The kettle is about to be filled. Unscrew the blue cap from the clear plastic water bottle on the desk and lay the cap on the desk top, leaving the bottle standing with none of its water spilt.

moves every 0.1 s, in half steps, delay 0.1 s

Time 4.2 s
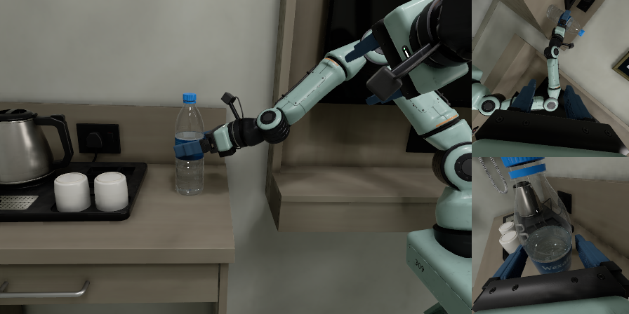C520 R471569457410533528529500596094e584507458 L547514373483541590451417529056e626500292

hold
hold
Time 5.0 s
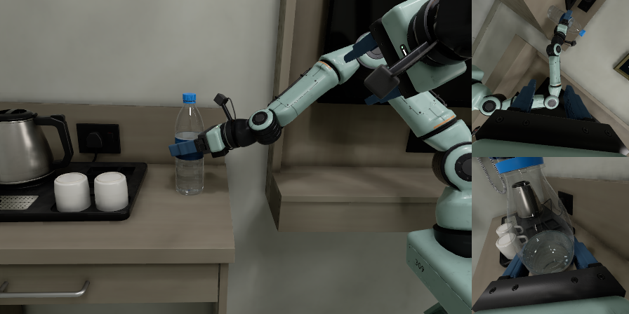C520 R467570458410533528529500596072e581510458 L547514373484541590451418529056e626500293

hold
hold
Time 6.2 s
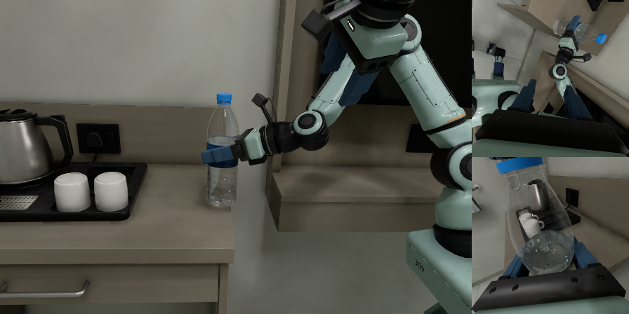C520 R491565433410533528529499596071e590500452 L541519383498577563470439573056e614489324

R592496400 L479516530454524506500
R590496400 L479518530454522506500
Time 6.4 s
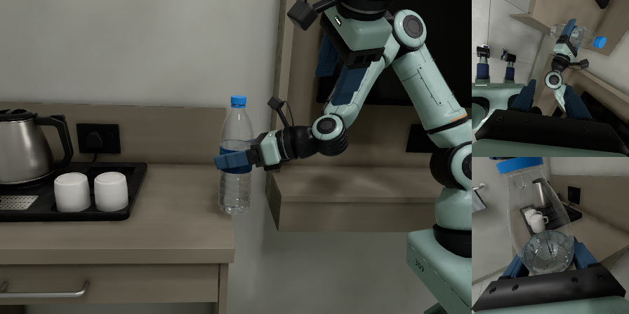C520 R498565425410533528529499596071e592498450 L539520385500585553477449583056e610488334

R590496400 L479520530455522508500
R590498402 L480522528457524508500
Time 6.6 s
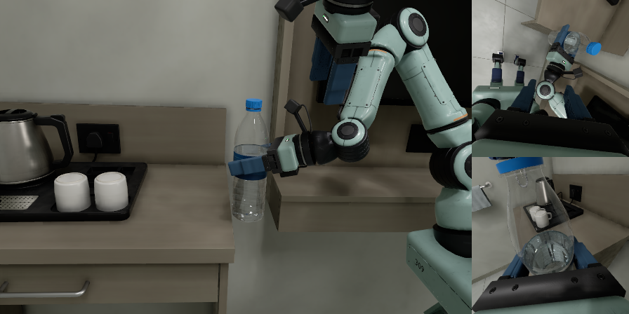C520 R506565417410533528529499596071e592497448 L537521388502591541483460590056e606490342

R584498406 L480522526457524508500
R577498415 L478522526457524508500
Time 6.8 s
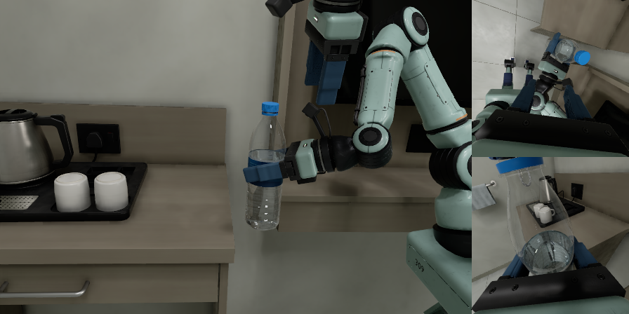C520 R513565409410533528529499596071e591497446 L536523390502596529490471595056e602492350

R564498430 L478522528455522508500
R549496446 L480520526457522508500
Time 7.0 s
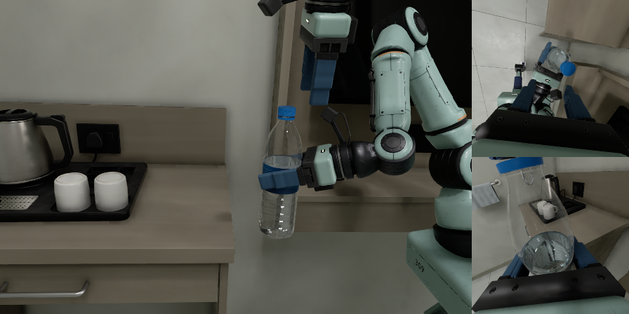C520 R519565403410533528529499596071e589498442 L534525392502598517497483598056e599495357

R533496465 L488516519468516505500
hold
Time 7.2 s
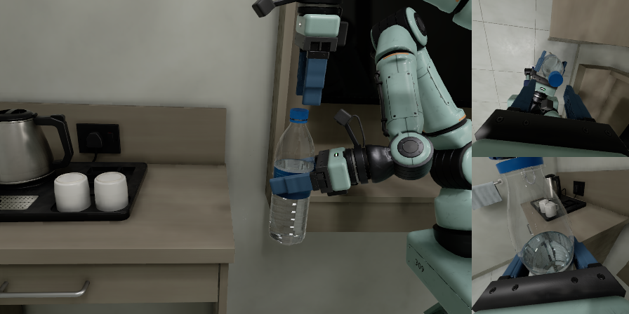C520 R523565399410533528529499596071e587498440 L532526394500600504503496600056e595499364

hold
hold
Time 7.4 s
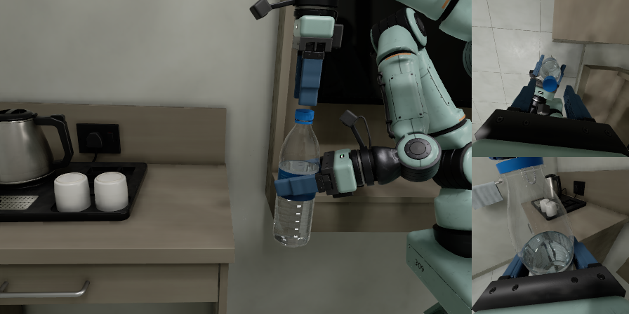C520 R525565397410533528529499596071e586498438 L532527395500600500506500600056e592502367

R500498498
hold
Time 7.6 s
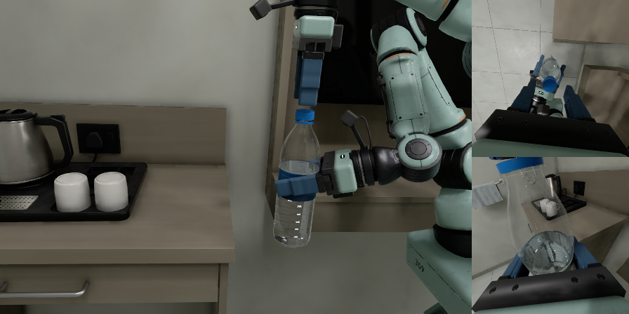C520 R525565397410533528529499596071e586498438 L532527395500600500506500600056e592502367

L500508498
L504524496
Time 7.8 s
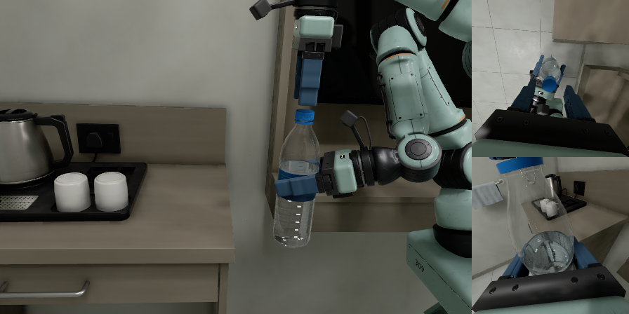C520 R525565397410533528529499596071e586498438 L532527395500600500506500600056e592502367

L505536494e536472493
L506538495e536476495
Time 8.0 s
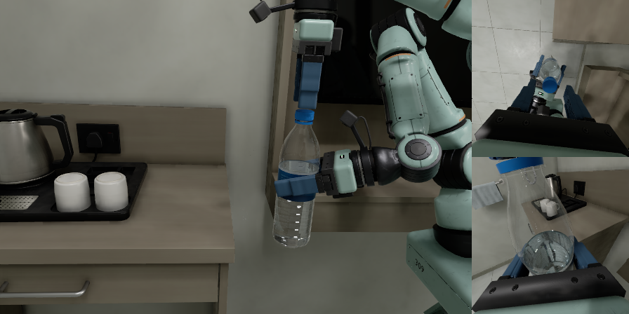C520 R525565397410533528529499596071e586498438 L532529395500600500506500600056e593501367

L504528498
L502516500
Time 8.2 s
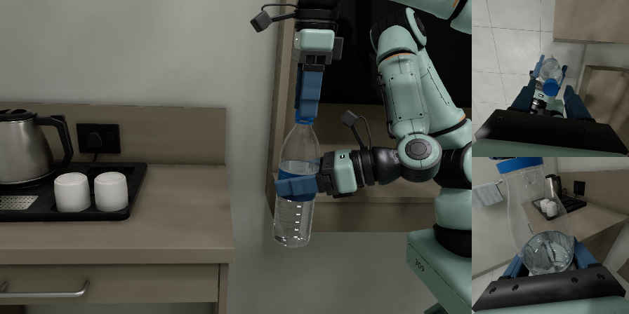C520 R525565397410532528529500596071e586498438 L532532394500600500506500600056e597499366

hold
hold
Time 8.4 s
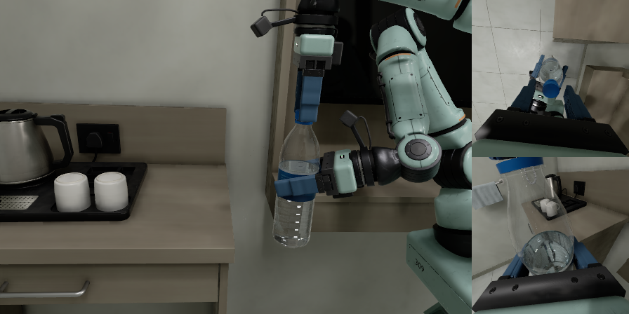C520 R525565397410533528529499596071e586498438 L532534394500600500506500600056e598498366

L500500500500500500465
hold
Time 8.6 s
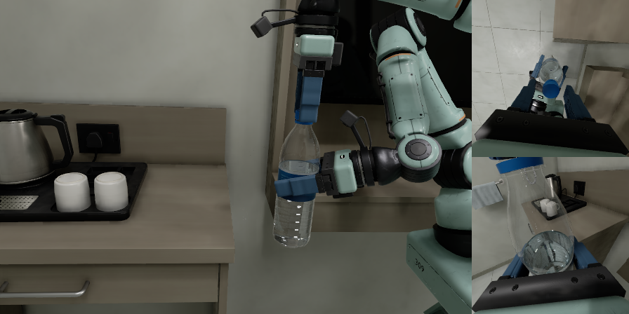C520 R525565397410533528529499596071e586498438 L532534394500600500506500600049e598498366

hold
hold
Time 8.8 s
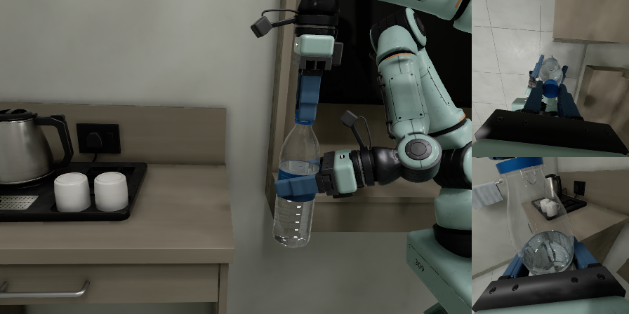C520 R525565397410533528529499596071e586498438 L532534394500600500506500600030e598498366

L500500500500474500500
L500500500500430502500
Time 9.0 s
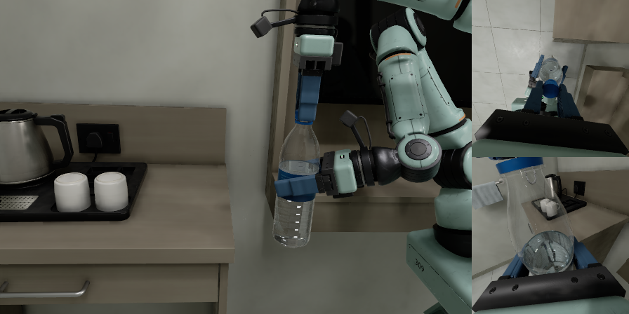C520 R525565397410533528529499596071e586498438 L532534394500600500506500600030e598498366

L500500500500388502500
R502496504500506502500 L500500500500360502500
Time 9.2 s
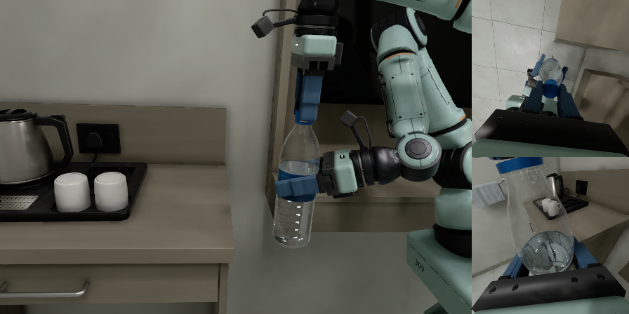C520 R525565397409533525527499596071e587498438 L532534394500600500488500599030e598498366

L498500500500350500500e506508526
L498500498500348500500
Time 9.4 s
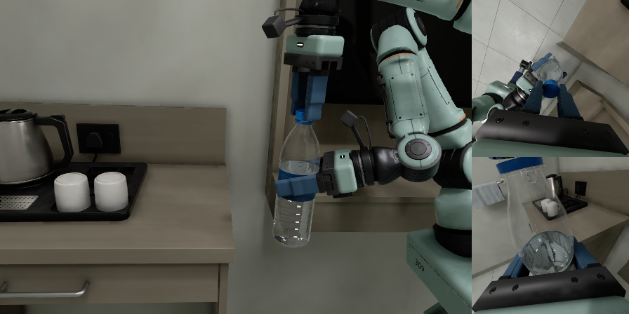C520 R525565397409532526528499596070e586498438 L533534395500600500460500592030e599498368

L498498498500350500500
R502498500498500500507 L500498498498352500500e506510526
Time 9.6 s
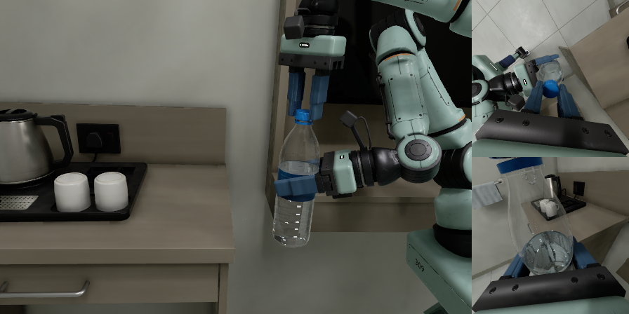C520 R524565397410532528530499596069e586498438 L532534394500600501419500558030e599499370

R502498500498500500500 L500500498498352500500
L500500498498354500500
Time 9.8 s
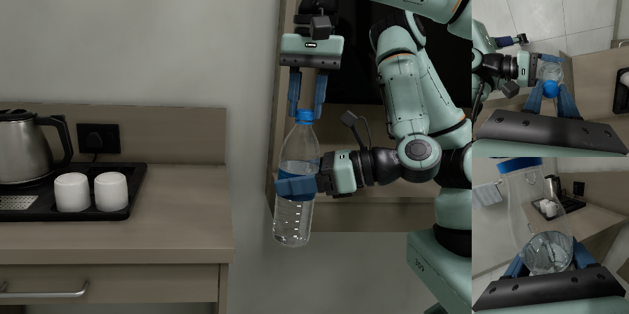C520 R525565397410532528530499596069e586498438 L532534394500600501402500520030e599500371

R502498500 L500500498498352502500e504512528
L500500498498352500500
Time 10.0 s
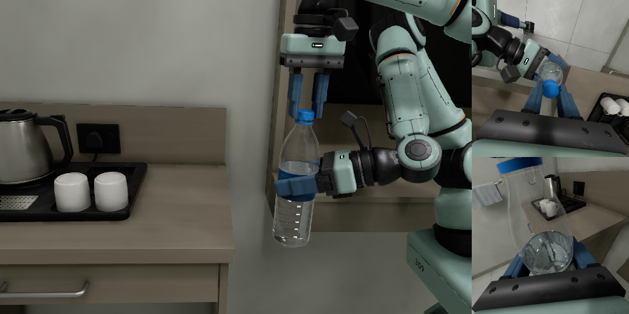C520 R525565397410532528530499595069e586498438 L532534394500600501402500479030e599500373

L500500498498352500500
L500498498498352500500
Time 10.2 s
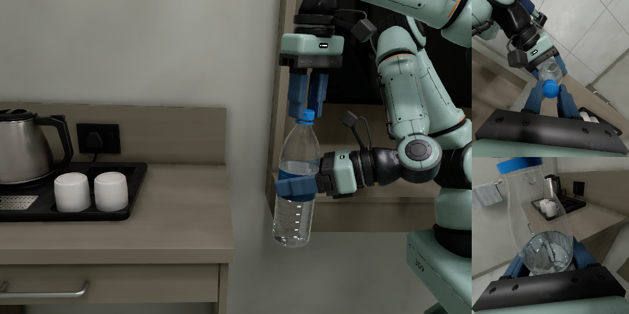C520 R525565397410532528530499595069e586499438 L532534394500600501419501441030e600501375

L500500498498354500500e500516524
L500500498498352500500
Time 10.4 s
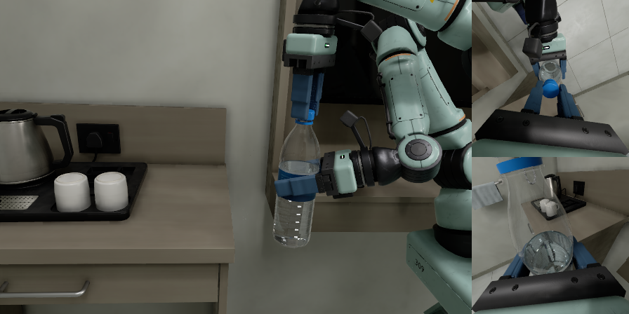C520 R525565397410532528530500596069e586499438 L532533394500600501449501414030e600503377

L500500498498352500500
L500500500498352500500
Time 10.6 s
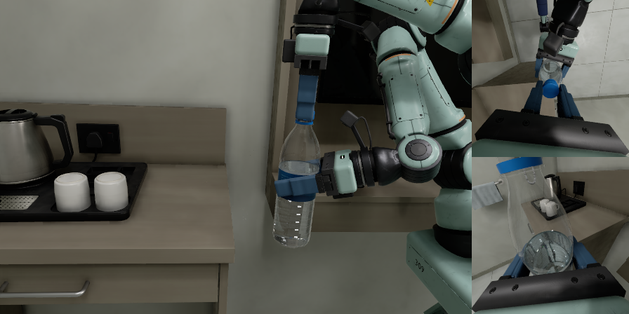C520 R525565397410533528530499596069e586499438 L532533394500600501488501401030e600504379

L500500498498352498500
L500500498498354498500e498502502
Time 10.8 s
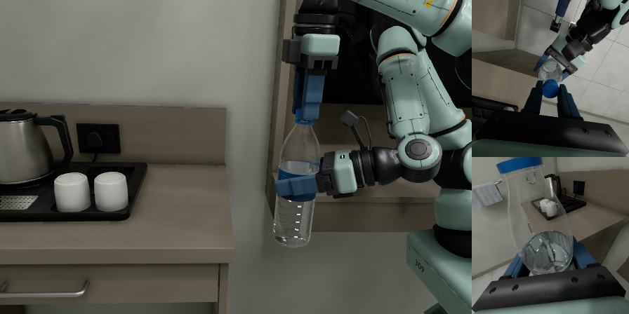C520 R525565397410533528530500596069e586499438 L532533394500600501530501404030e599505380

L500500498498354498500
L502498498498352500500e502496498
